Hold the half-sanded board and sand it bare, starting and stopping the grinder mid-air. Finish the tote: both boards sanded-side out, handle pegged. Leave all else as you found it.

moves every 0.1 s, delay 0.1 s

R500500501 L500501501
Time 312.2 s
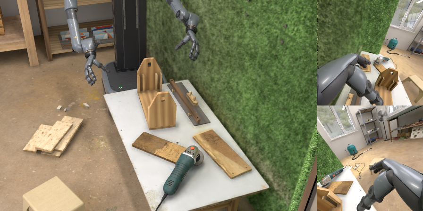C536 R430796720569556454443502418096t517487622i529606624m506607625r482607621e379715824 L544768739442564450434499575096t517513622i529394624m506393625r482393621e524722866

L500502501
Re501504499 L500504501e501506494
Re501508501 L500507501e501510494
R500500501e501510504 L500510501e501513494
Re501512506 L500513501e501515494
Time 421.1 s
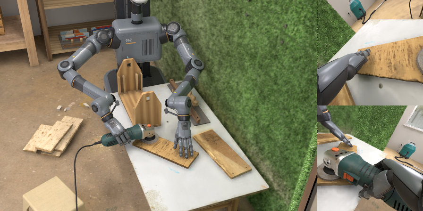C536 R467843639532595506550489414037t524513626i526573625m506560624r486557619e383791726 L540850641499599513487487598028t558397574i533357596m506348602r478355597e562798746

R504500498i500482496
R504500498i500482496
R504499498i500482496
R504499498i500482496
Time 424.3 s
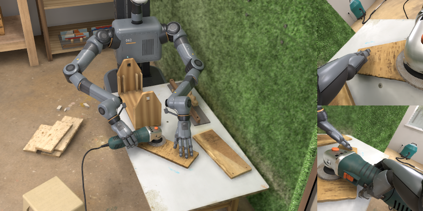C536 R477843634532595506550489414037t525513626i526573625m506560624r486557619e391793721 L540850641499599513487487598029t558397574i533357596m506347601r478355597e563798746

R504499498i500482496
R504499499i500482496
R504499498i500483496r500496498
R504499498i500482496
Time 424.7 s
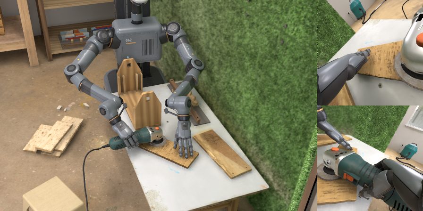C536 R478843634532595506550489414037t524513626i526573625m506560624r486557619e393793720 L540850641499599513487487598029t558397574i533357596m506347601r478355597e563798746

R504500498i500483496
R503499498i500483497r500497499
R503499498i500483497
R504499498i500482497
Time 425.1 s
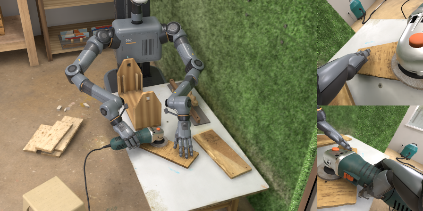C536 R479844633532595506550489414037t525513626i526573624m506560624r486557618e394794719 L540850641499599513487487598029t558397574i533357596m506347601r478355597e563798746

R504499498i500482496
R505499498i500482496
R504499498i500482496
R504499498i500482496
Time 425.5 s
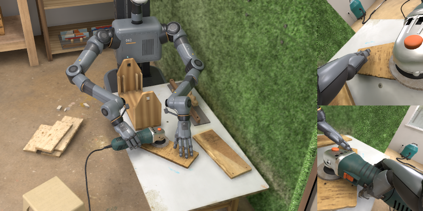C536 R481843632532595506550489414037t524513626i526573625m506560624r486557619e396794719 L540850641499599513487487598029t558397574i533357596m506347601r478355597e563798746

R504499498i500482496
R504499498i500482496
R504499498i500482496
R504499498i500482496
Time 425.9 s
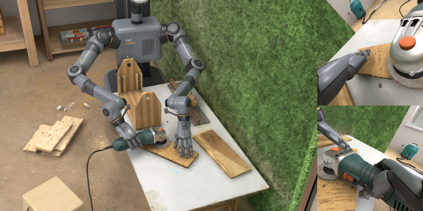C536 R482844631532595506550489414037t524513626i526573625m506560624r486557619e397794718 L540850641499599513487487598029t558397574i533357596m506347601r478355597e563798746

R504499498i500482496
R504499498i500483496
R503499498i500482496
R504499498i500482496
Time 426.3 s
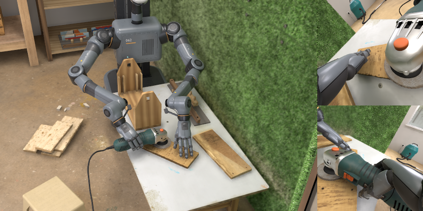C536 R484844630532595506550489414037t525513626i526573624m506560624r486557619e399794717 L540850641499599513487487598029t558397574i533357596m506347601r478355597e563798746

R504499498i500482497
R504499498i500482497
R504499498i500482496
R503494498i500482496 Lm500516516
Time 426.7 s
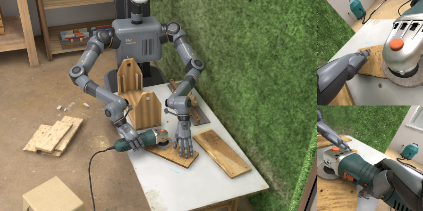C536 R485844630532595506550489414037t524513626i526574625m506560624r486557619e401794717 L540850641499599513487487598029t558397574i533357596m506347601r478355597e563798746

R503485500i500482496
R501475499i500483496e496487497
R499469496t503524498i500483497e496485497 Lm500515514
R498468492500502500500i500483496e498485497
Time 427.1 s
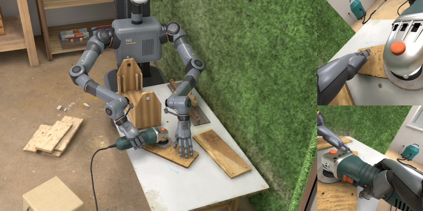C536 R486840630531595507551489415037t523513626i526573625m506560624r486557619e400792716 L540850641499599512487488598029t558397574i533357596m506347602r478355597e563798747

R495463487500504499500i500482496e501485495 Lm500514514
R492460481500505498500i500482496e504484493
R490461477500505498500i500482496r500498499e507484493
R491465476500505498500i500482496e509484493 Lm500515514
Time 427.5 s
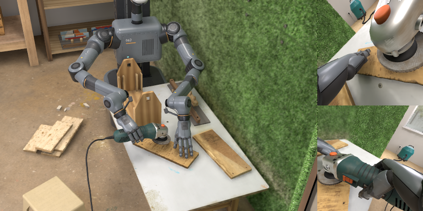C536 R484826624530595504548488413037t524512626i526573625m506559624r487557618e401786714 L540850641499599512487488598029t558397574i533357596m506347602r478355597e563798747

R491465476500505498500i500482496e511484493 Lm500516515
R492470481500504498500i500482496e508485495 Lm500515513
R495483490i500482496r500499500 Lm500514513
R499494497i500482496
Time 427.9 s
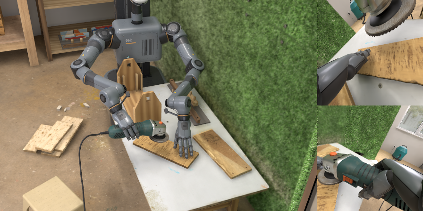C536 R480813615531595501542487410037t524512626i526573625m506559624r487556618e405780711 L540850641499599512487488598029t558397574i533357596m506347602r478355597e563798747

Ri500482496 Lm500515513
Ri500482496
Ri500482496
Ri500482496 Lm500516514
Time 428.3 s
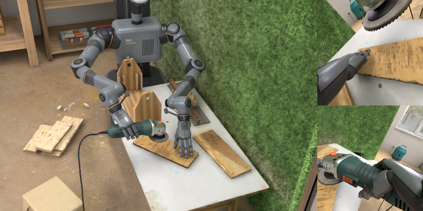C536 R480812614531595501541487410037t524512626i526573625m506559624r486557618e406779711 L540850641499599512487487598029t558397574i533357596m506347601r478355597e563798746

R500498499i500482496 Lm500517515
R500499498i500482496
Ri500482496
Ri500482496m500492497
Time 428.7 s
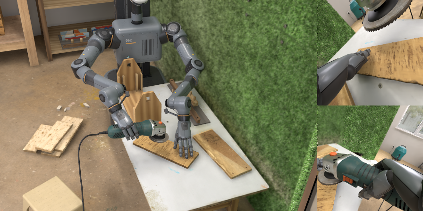C536 R480813614531595501541487410037t524512626i526573625m506559624r486557618e406779711 L540850641499599513487487598029t558397574i533357596m506347601r478355597e563798746

Ri500482496
Ri500482496
R500496500i500482496 Lm500517516
Ri500482496
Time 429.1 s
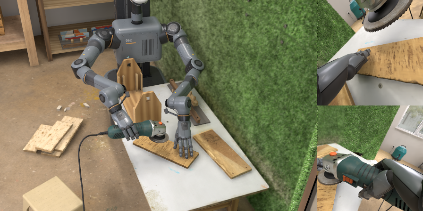C536 R480813614531595501541487410037t524512626i526573625m506559624r486557618e406780711 L540850641499599513487487598029t558397574i533357596m506347601r478355597e563798746

Ri500482496
Ri500482496 Lm500517516
Ri500482496
Ri500482496 Lm500516516
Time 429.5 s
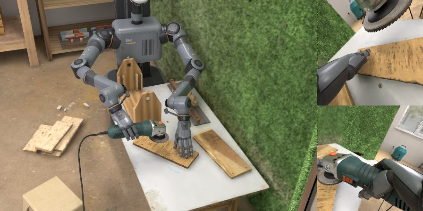C536 R480813614531595501541487410037t524512626i526573625m506559624r486557618e406780711 L540850641499599513487487598029t558397574i533357596m506347601r478355597e563798746

Ri500482496
Ri500482496
Ri500482496 Lm500515514
Ri500482496 Lm500516515
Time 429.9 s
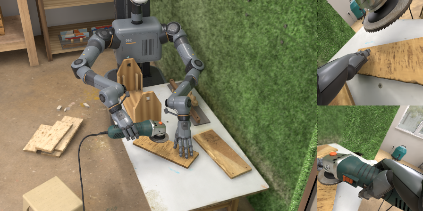C536 R480813614531595501541487410037t524512626i526573625m506559624r486557618e406780711 L540850641499599512487488598029t558397574i533357596m506347602r478355597e563798746

Ri500482496
Ri500482496
Rt502524498i500482496 Lm500515514
Ri500482496
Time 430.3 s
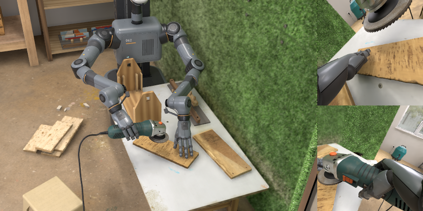C536 R480813614531595501541487410037t524512626i526573625m506559624r486557618e406780711 L540850641499599512487488598029t558397574i533357596m506347602r478355597e563798746

Ri500482496
Ri500482496 Lm500514513
Ri500482496
Rt501524498i500482496
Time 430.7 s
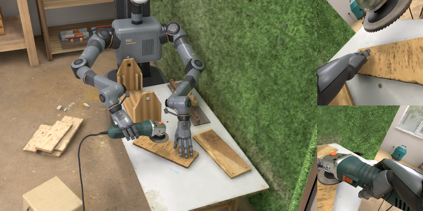C536 R480813614531595501541487410037t525512626i526573625m506559624r486557618e406780711 L540850641499599512487488598029t558397574i533357596m506347601r478355597e563798746

Ri500482496 Lm500515514
Ri500482496
Ri500482496
Ri500482496
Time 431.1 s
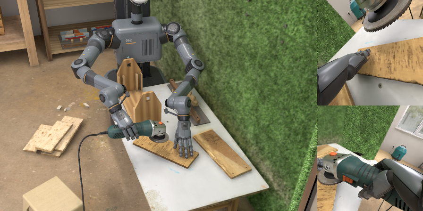C536 R480813614531595501541487410037t525512626i526573625m506559624r486557618e406780711 L540850641499599512487488598029t558397574i533357596m506347601r478355597e563798746

Ri500482496
Ri500482496
Ri500482496
Ri500482496
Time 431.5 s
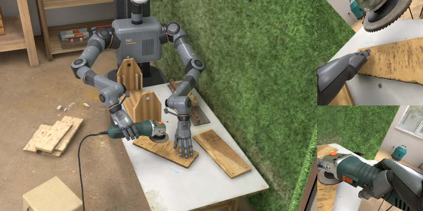C536 R480813614531595501541487410037t525512626i526573625m506559624r486557618e406780711 L540850641499599512487488598029t558397574i533357596m506347601r478355597e563798746

Ri500482496r500499500
Ri500482496
Ri500482496
Ri500482496 Lm500516514
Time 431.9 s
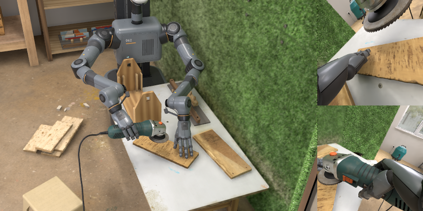C536 R480813614531595501541487410037t525512626i526573625m506559624r486557618e406780711 L540850641499599512487488598029t558397574i533357596m506347601r478355597e563798746

Ri500482496
Ri500482496
Ri500482496 Lm500516515
R501495499i500482496 L502513506
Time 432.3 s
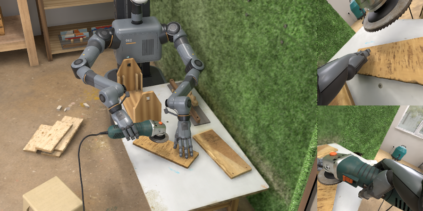C536 R480813614531595501541487410037t525512626i526573625m506559624r486557619e406780711 L540850641499599513487487598029t558397574i533357596m506347601r478355597e563798746

R508487492502501497500i500482496 L499496505506500501500
R516477485503502495500i500482496 L494476505502501501500m500517516
R522469486503502494500i500483496 L482465509502502501500
R523467491503502494500i500482496 L470461515503502501500m500500501
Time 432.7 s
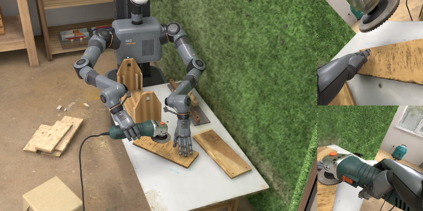C536 R483810610534594503540488409037t524512626i526573625m506559624r486557619e412778709 L539847642499599512488488599023t558397574i533357596m506359612r478355597e565798747

R524470497503502495500i500482496 L463466520503503502500m500491492
R523474502503502495500i500482496 L461471521503503502500m500488490e500492497
R515480504i500482496 L461471521503503502500m500491491
Ri500482496 L462469521m500493492
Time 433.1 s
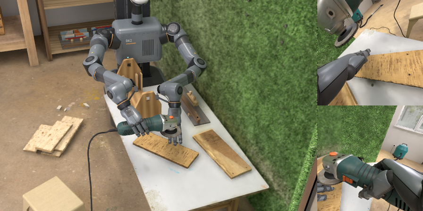C536 R494800608539592506537490408037t524512626i526573625m506559624r486557619e424772707 L525833649497599515492485599025t558397574i533357596m506355609r478355597e566795746

Ri500482496 L464467521499501501500m500496495
Ri500482496 L466464520496500500500
Ri500482496 L472459517492499499500
Ri500482496 L478456514488497498500
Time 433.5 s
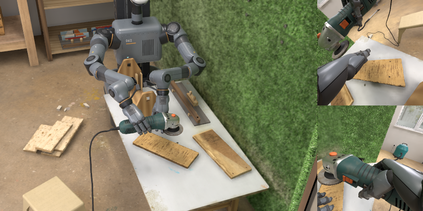C536 R495799609540592506537490407037t524512626i526573625m506559624r486557619e425771707 L509820658497599513493486599029t558397574i533357596m506348602r478355597e564793745

Ri500482496 L483455512486495498500
Ri500482496 L487458510485495498500
Ri500482496 L492472507490497498500
Ri500482496 L497490503
